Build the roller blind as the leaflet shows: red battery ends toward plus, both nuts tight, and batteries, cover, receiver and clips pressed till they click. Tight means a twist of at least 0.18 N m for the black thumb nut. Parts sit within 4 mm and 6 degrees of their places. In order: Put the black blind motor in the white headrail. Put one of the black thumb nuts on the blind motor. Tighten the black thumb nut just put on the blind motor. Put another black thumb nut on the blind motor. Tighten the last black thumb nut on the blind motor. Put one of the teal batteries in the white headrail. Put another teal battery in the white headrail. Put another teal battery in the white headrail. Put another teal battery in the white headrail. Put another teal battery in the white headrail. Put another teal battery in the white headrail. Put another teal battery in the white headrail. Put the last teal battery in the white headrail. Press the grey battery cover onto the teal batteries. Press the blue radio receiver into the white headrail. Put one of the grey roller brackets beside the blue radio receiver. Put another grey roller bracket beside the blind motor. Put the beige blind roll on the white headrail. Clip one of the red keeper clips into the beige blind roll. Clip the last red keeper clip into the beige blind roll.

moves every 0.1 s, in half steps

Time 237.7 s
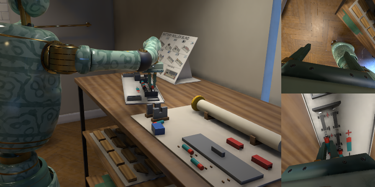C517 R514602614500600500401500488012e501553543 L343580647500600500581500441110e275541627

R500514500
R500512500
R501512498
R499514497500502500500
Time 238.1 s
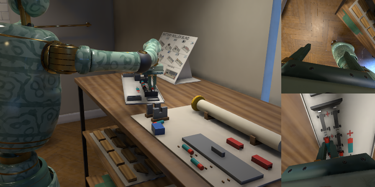C517 R514604615501600501401501488012e501554543 L343580647500600500581500441110e275541627

R499518497
R499520497499500502500
hold
hold
R499504497
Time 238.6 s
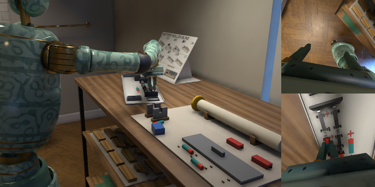C517 R514606615500600501401500489012e501555543 L343580646500600500581500441110e275541627

R499496497
R499494497
hold
hold
R499496497
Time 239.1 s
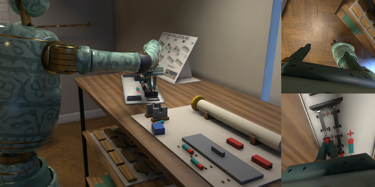C517 R514606615500600501401500489012e501555543 L343580647500600500581500441110e275541627

R499500497500500500511
hold
R501496498
R500478500
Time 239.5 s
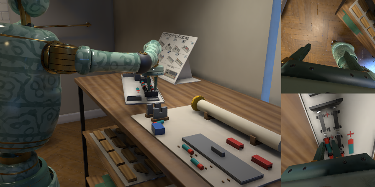C517 R514605614500600501401500489023e501555543 L343580647500600500581500441110e275541627

R499458493
R503448465500498500500
R510450431500496500500
R517462398500494500500
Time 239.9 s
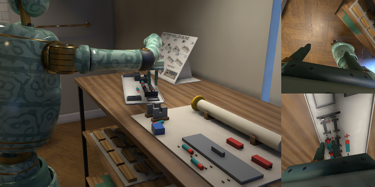C517 R515596608500600501401500487023e505550535 L343580647500600500581500441110e275541627

R517472375500494500500
R518480362499494502500
R519484360499492502500
R520490358497492501500
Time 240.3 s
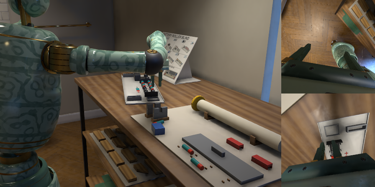C517 R519592581501600501402501482023e511549509 L343580647500600500581500441110e275541627

R520492358497492501500
R520494358499492502500
R520496358499492502500
R518498357497492501500
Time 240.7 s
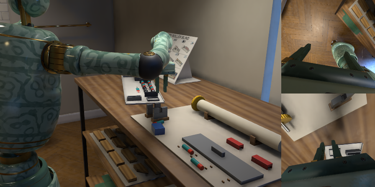C517 R523591552501600501403501477023e507546481 L343580647500600500581500441110e275541627

R519498360497492501500
R519498360499492502500
R520500358499492502500
R520502358497494501500
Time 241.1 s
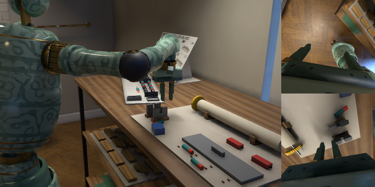C517 R527591523500600501404500471023e495540457 L343580647500600500581500441110e275541627

R519504360498494499500
R519504360500492500500e424480430
R519506360500492500500e429486441
R521508361498492499500e438486455
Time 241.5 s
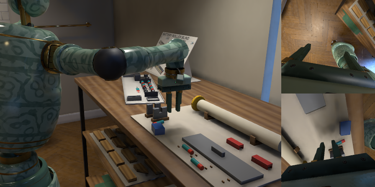C517 R532592494500600501406500466023e479536442 L343580647500600500581500441110e275541627

R520510363498494499500e444484465
R519512365498494499500e452486474
R519514369498494499500e465492481
R516516386498494499500e477498488
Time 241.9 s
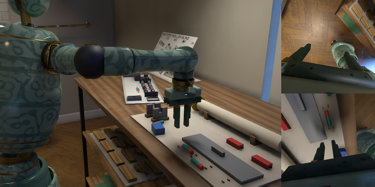C517 R536595466500600501408500461023e469533436 L343580647500600500581500441110e275541627

R514520407500494500500e488502493
R509520437e495504497
R507518463e501506498
R502512483498500499500
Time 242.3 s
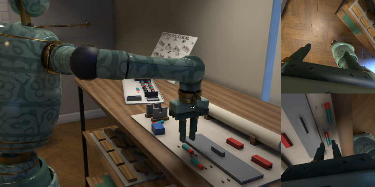C517 R538599451500600501409500459023e467534435 L343580647500600500581500441110e275541627

hold
hold
R502498501
hold
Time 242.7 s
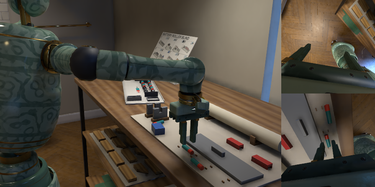C517 R538599450500600501409500459023e467534435 L343580647500600500581500441110e275541627

hold
hold
R499518502
R499534502
R500536500
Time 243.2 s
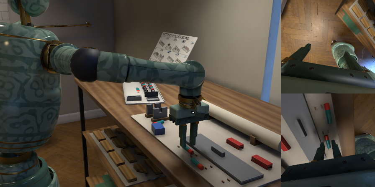C517 R538603451500600501409500459023e467535435 L343580647500600500581500441110e275541627

R501528498
R500516500
hold
hold
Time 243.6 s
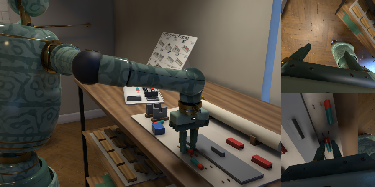C517 R538607451500600501409500459023e468537436 L343580647500600500581500441110e275541627

hold
R501498498500500500476
hold
hold
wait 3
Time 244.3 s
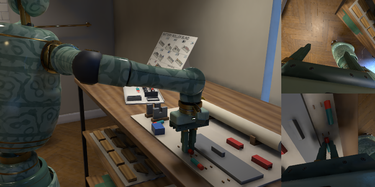C517 R538607451500600501409500459012e468537436 L343580647500600500581500441110e275541627

R499478502
R497458510
R491450538500502500500e496486500
R486456572500504500500e501490503
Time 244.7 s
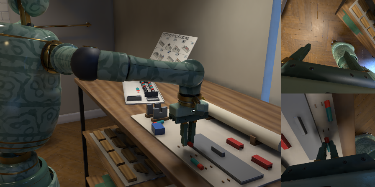C517 R538601452501600500409501459012e467534435 L343580646500600500581500441110e275541627

R480464605500506500500e512496507
R474472624499506502500e525500513
R473478633502506501500e537506520
R471484637502508501500e547510527
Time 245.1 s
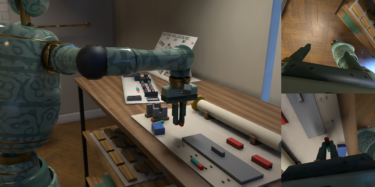C517 R533594478501600500407501463012e472534438 L343580646500600500581500441110e275541627

R471486637502508501500e556516535
R471490639502508501500
R472490640502508501500
R472494640502506501500
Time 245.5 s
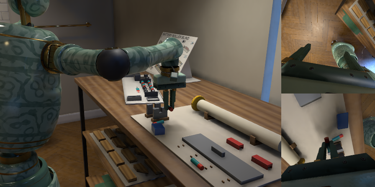C517 R527591507501600500405500469012e485537447 L343580646500600500581500441110e275541627

R472496640502506501500
R471496637502508501500
R471496639500508500500
R471498637500508500500
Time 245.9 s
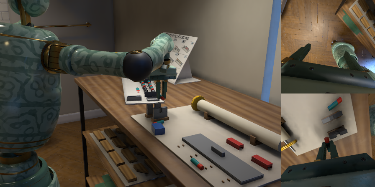C517 R521590536500600500403500474012e501543466 L343580647500600500581500441110e275541627

R473502638502508501500
R471502637503506499500e541518627
R471504637503506499500
R471504637501508498500
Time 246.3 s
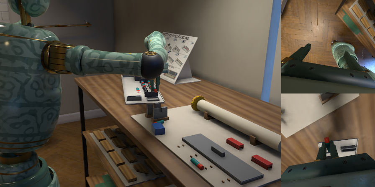C517 R515591565500600500402500479012e510547493 L343580647500600500581500441110e275541627

R471510637501508498500
R472512635503506499500
R473516633503506499500
R476518628503506499500
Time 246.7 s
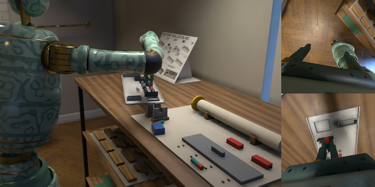C517 R509593593500600500401499485012e509550521 L343580647500600500581500441110e275541627

R479524611503506499500
R485528587503506499500
R491530554
R496528528
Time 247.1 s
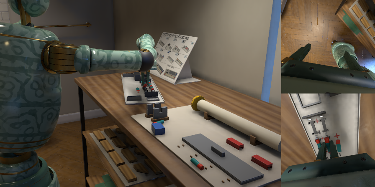C517 R505599612499600500401499489012e503552540 L343580647500600500581500441110e275541627

R502520508
R502508501
hold
hold
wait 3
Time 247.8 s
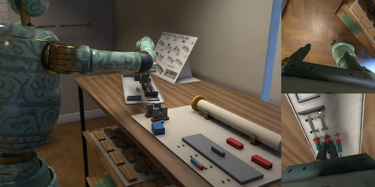C517 R505602614500600501401500489012e502554541 L343580647500600500581500441110e275541627

R501504498
R501508498
R501512498
R498512499
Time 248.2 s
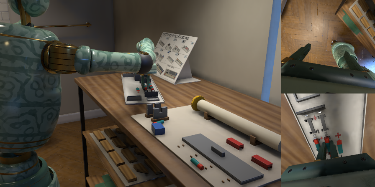C517 R505603613500600501401500489012e502555540 L343580647500600500581500441110e275541627

R498512499
R499516497
R501520498
R501518498500500500500
